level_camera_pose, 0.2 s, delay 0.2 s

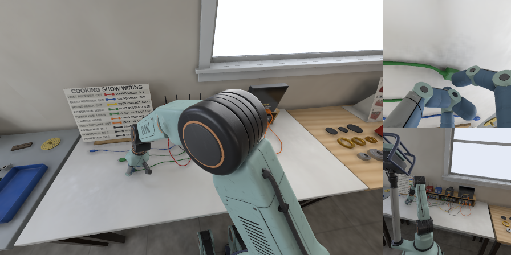R -271 573 293, -38 92 -7, -90 -39 -19, 21, tips 0 26 104, 13 8 133, -13 8 133. Base. Head -8 45. Camera 596, 0 71 71, 100 0 0
R432643323462592493410461481021t500500500i500500500m500500500 B500500500 E500500

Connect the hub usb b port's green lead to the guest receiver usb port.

R433644323461592493410460481022t500502496
